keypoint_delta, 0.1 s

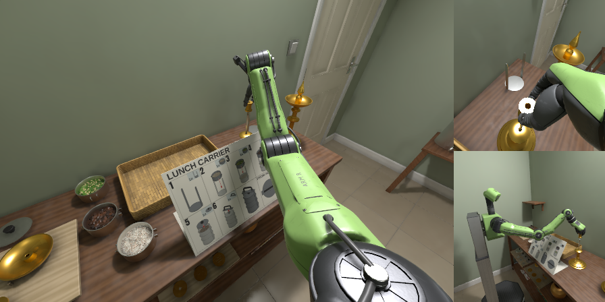R 94 328 707, -33 92 19, 69 9 72, 11, tips 17 29 124, 15 66 125, 7 45 63, -10 43 56. Base. Head -33 40. Camera 641, 0 64 77, 100 0 0

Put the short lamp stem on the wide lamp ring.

R501501499505501507490499490t502518495i503481494m500500500r500500500 B500500500
